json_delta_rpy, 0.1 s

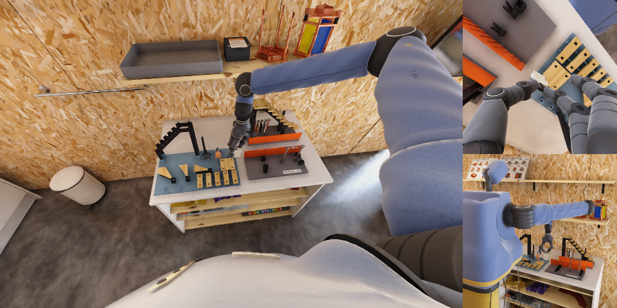R 708 -143 156, 0 5 -100, -60 80 4, 32, tips 0 -13 174, 15 66 178, -15 16 176. Head -9 52. Camera 133 -16 841, 61 -9 -79, -15 -99 0

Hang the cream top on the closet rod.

{"arm": {"position": {"x": -11.9, "y": -18.5, "z": 4.4}, "rotation": {"roll": 0.1, "pitch": 0.1, "yaw": 6.4}, "grip": 0.11}}
